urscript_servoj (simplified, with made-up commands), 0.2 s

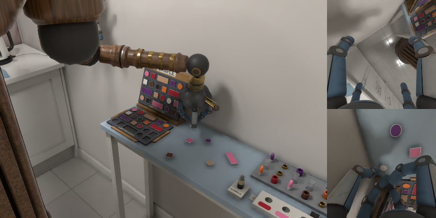R joints -45 68 104 118 132 91 -9, 610 -338 54, 26 10 -96, -39 92 0, 24, tips 0 -22 179, 34 0 132, 0 22 178, 17 0 149. L joints 54 99 -87 110 -80 90 -34, 642 258 329, 0 0 -100, 0 -100 0, 195, tips 0 110 179, 110 0 179, 0 -110 179, -110 0 179. Torso joints 417. Base. Camera -353 -693 709, 76 39 -52, 46 -89 0
right: servoj([-0.7886, 1.1846, 1.8218, 2.0630, 2.3086, 1.5881, -0.1572])
right: rq_move(223)
right: set_thumb([0.000, -0.022, 0.179])
right: set_index([0.034, 0.000, 0.132])
right: set_middle([0.000, 0.022, 0.178])
right: set_ring([0.017, 0.000, 0.149])
left: servoj([0.9476, 1.7364, -1.5174, 1.9187, -1.3987, 1.5628, -0.5958])
left: rq_move(0)
left: set_thumb([0.000, 0.110, 0.179])
left: set_index([0.110, 0.000, 0.179])
left: set_middle([0.000, -0.110, 0.179])
left: set_ring([-0.110, 0.000, 0.179])
set_torso([0.417])
set_base([0.000, 0.000, 0.0000])

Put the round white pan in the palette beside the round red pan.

right: servoj([-0.7891, 1.1747, 1.8400, 2.0504, 2.3256, 1.5724, -0.1569])
right: set_index([0.035, 0.000, 0.132])
set_base([0.000, 0.000, 0.0005])
